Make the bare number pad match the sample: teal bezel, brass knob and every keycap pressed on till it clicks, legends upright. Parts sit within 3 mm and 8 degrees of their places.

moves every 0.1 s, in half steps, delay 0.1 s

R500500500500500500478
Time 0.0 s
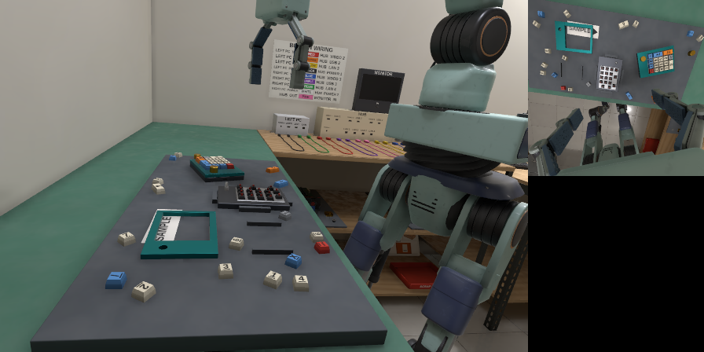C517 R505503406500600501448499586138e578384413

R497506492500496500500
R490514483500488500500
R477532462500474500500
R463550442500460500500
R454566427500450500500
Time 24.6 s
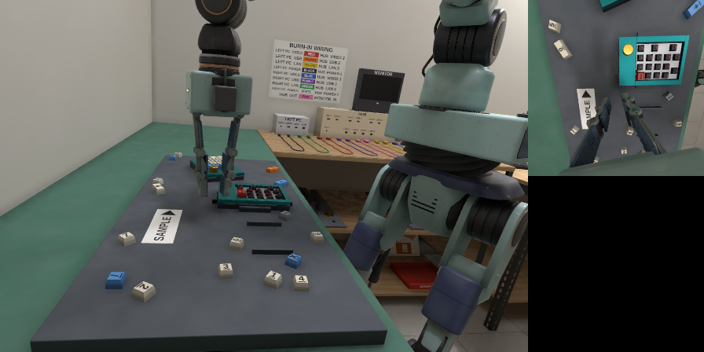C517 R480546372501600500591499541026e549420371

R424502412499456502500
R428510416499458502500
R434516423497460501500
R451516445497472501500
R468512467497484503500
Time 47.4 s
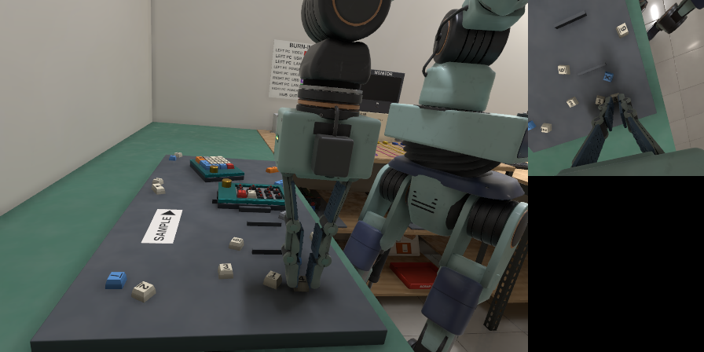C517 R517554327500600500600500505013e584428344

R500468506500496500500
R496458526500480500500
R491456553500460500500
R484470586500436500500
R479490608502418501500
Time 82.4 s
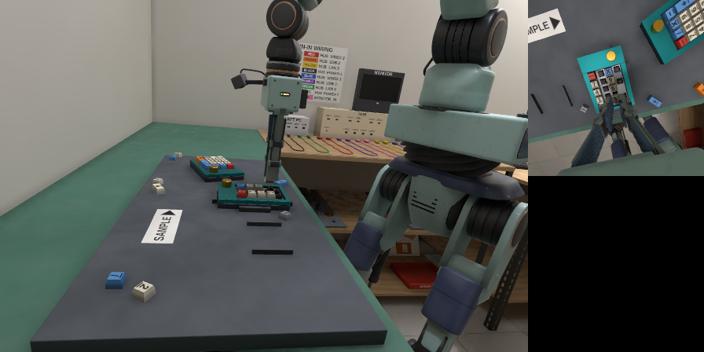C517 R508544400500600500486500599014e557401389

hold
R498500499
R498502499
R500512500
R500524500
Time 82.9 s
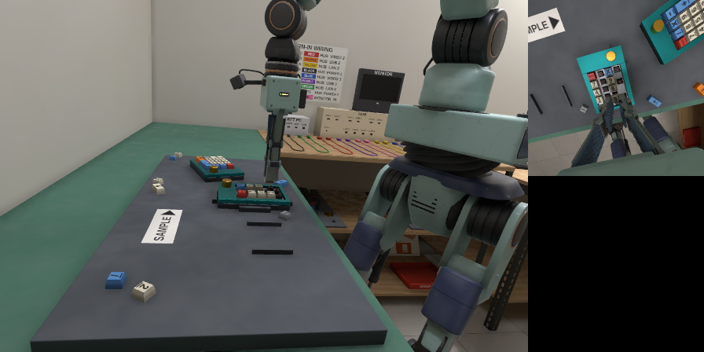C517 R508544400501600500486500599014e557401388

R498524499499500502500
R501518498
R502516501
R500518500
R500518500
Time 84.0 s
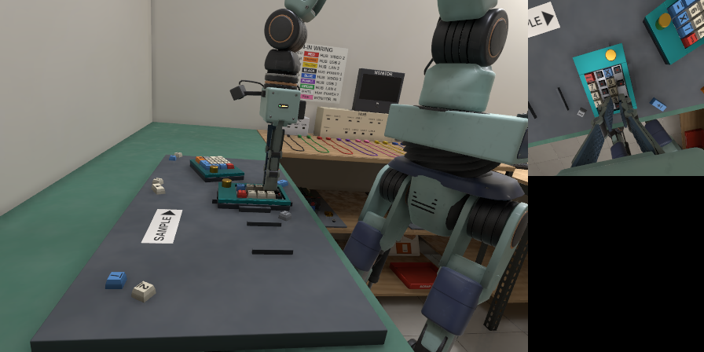C517 R508549400500600500486500599016e553404389

hold
R500498500
R500490500
R502482496500496500505
R506484481499480502500
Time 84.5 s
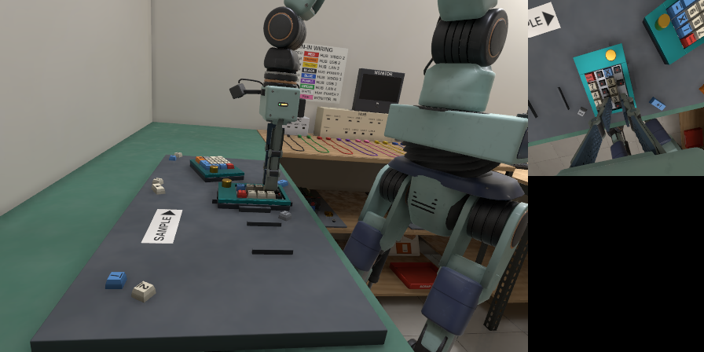C517 R508548400500600500486500599021e554403388

R513492462500462500500
R521496437500438500500
R526500420500420500500
R526506420500422500500
R521514439500440500500
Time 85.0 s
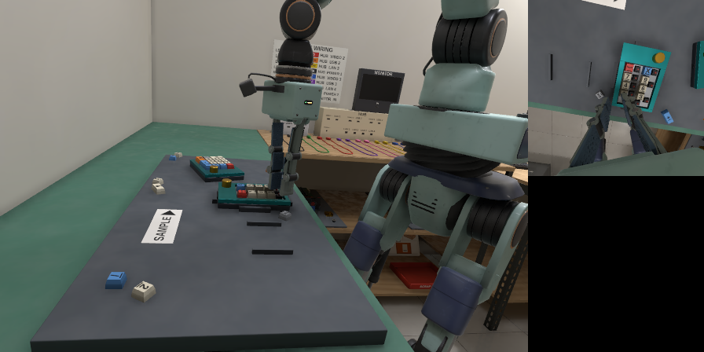C517 R513546385500600500438500579026e559400387

R513516464500464500500
R504512484498484499500
R500506494
hold
R502500501500500500500
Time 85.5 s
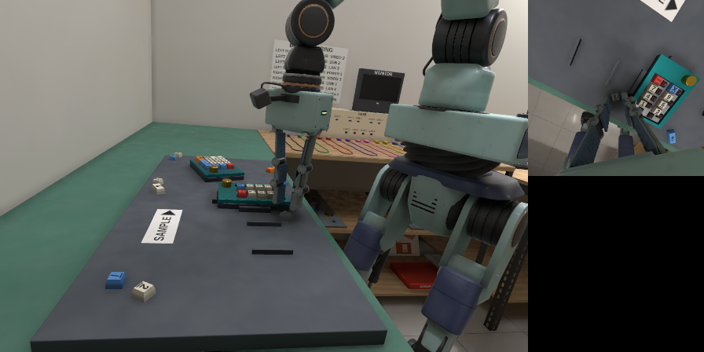C517 R515549377500600500421500562026e558402385

hold
R500502500
R498514499
R497524497
R499522497
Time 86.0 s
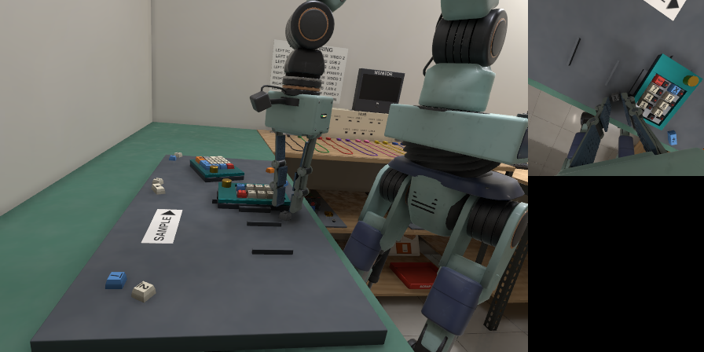C517 R515551377500600500421500562026e557403384

R500512500500500500474
R499506502
Re501502492
hold
hold
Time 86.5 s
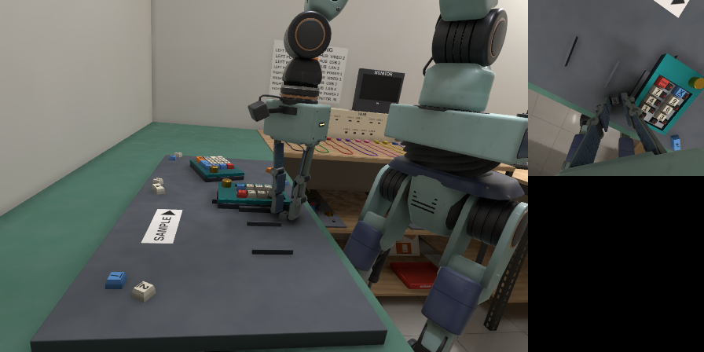C517 R515554377501600500421501562026e555405383

hold
hold
hold
hold
hold
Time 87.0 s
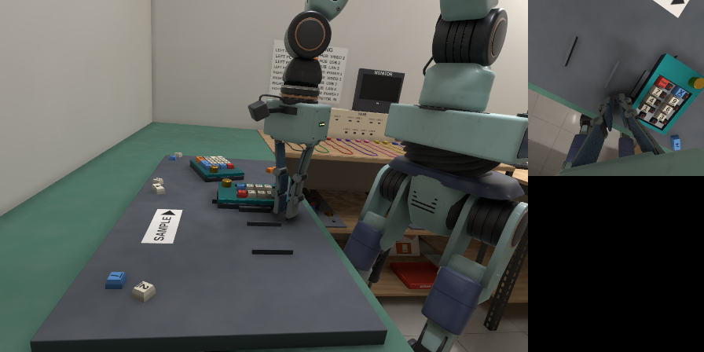C517 R515554377501600500421500562014e555405383

R500498500500502500500
R500484500500504500500
R501468503500510500500
R500456511500534500500
R498456521500560500500
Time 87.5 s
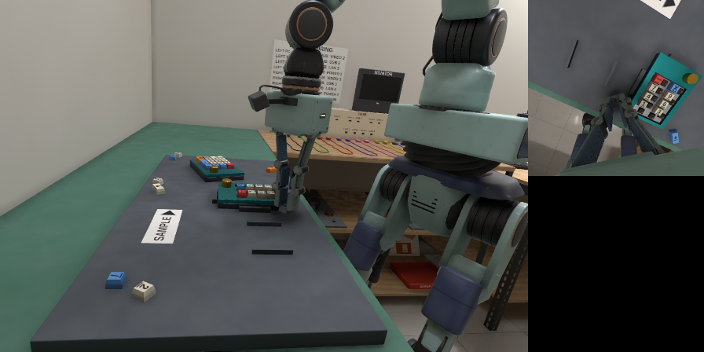C517 R515549378500600500426500567014e558403383

R497474529500580500500
R495492533501596498500
R494500534501602498500
R494500534500602500500
R496500535500602500500e504512476
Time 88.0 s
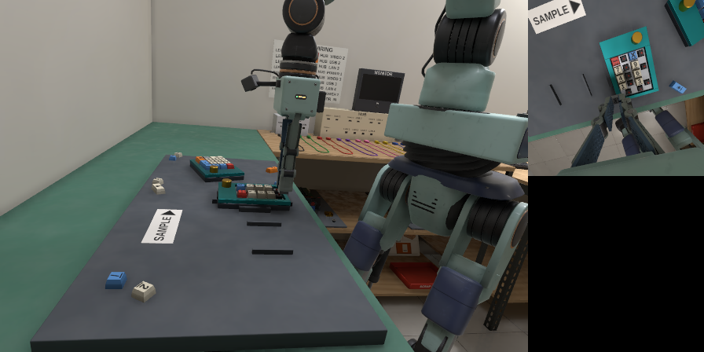C517 R514544386500600500500500600014e563400382

R494500534500602500500
R494502534503602499500
R496502537503602499500
R495500533500600500500
R496500531500590500500
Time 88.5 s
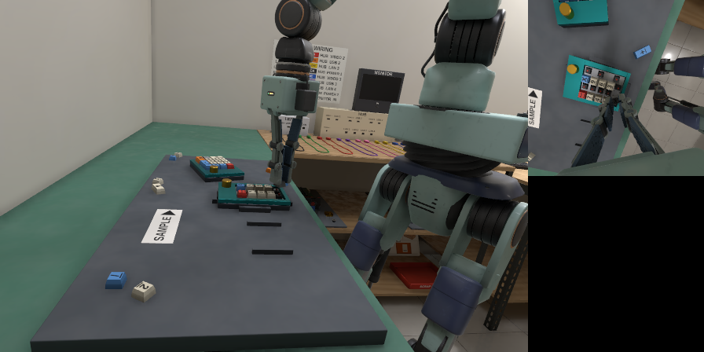C517 R513544396500600500582500557014e563404375

R496500524500568500500
R498500514500544500500
R500500506500522500500
hold
hold
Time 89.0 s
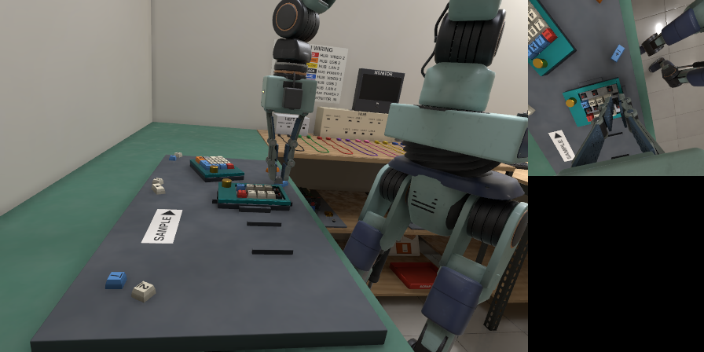C517 R512544400500600500599500514014e562406373

R498510499
R498518499e490516492
R500520500e490514492
R500514500500500500510
R499508502500500500507
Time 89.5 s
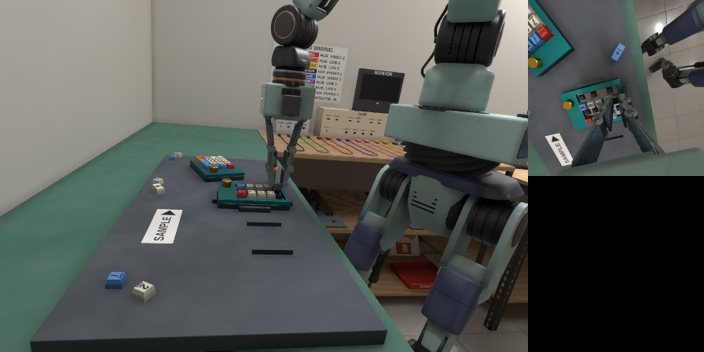C517 R512548400500600500599500514014e561409372

hold
hold
hold
R500498500
R500496500
R500496500
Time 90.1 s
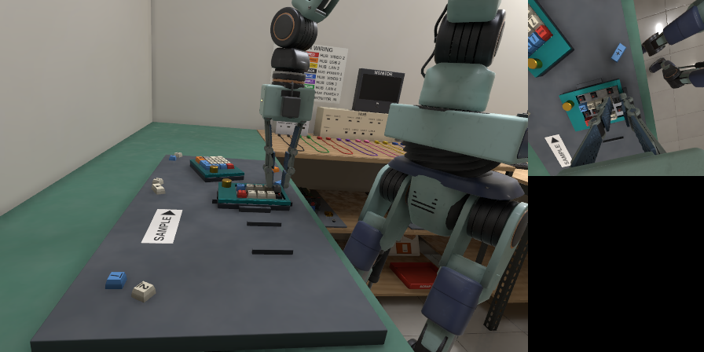C517 R512548400500600500599500514021e560409372

hold
hold
hold
R500500500500500500479
hold
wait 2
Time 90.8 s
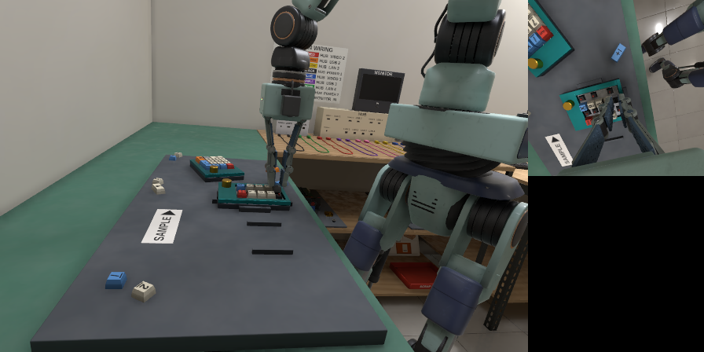C517 R512547400500600500599500514007e560409372

hold
hold
R500502500
R500506500
R500512500
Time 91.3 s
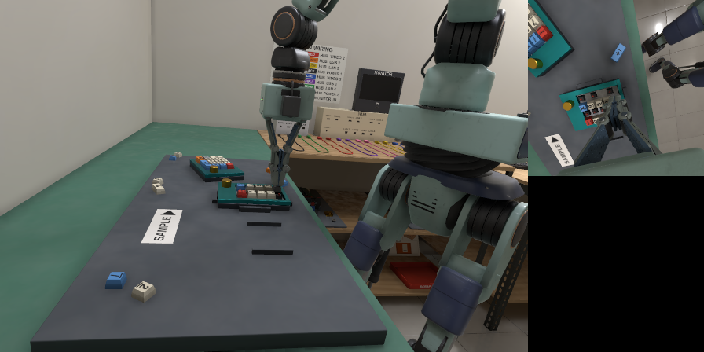C517 R512548400500600500599500514000e560409372

R500518500
R500516500
hold
hold
R501498498
